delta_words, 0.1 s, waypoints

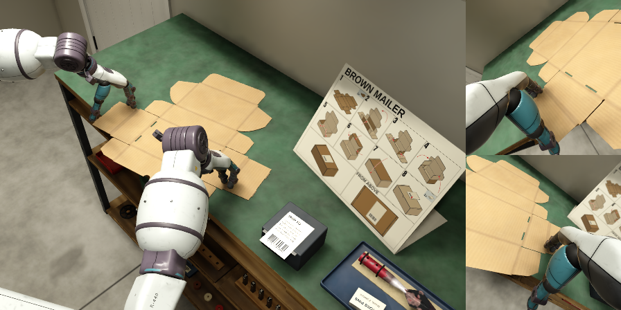R -75 987 790, -14 98 -15, 71 21 67, 119, tips 21 -14 152, 30 130 154, 6 130 154. L -389 991 1125, -15 98 -13, -71 -20 -67, 119, tips 22 14 152, 30 -130 154, 6 -129 155. Base. Camera 1866, -1 73 68, 100 1 0

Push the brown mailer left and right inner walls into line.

R right 8 up 8 away 8 tipaway 0t500500500i500500500m500500500 L down 1 tipaway 0t500500500m500500501 B500500500
